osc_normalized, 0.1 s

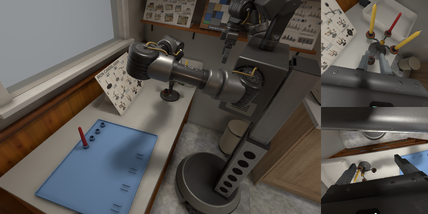R 210 15 462, 0 0 -100, -26 97 0, 110. L 497 43 303, 40 -59 -71, -83 -56 0, 29. Base. Camera 73 863 766, 37 -67 -64, -84 -54 8

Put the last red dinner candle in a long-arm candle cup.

[0.000, 0.000, 0.000, 0.000, 0.000, 0.000, -1.00, 0.078, 0.125, -0.020, -0.001, -0.001, 0.022, 0.47, 0.000, 0.000, 0.000]
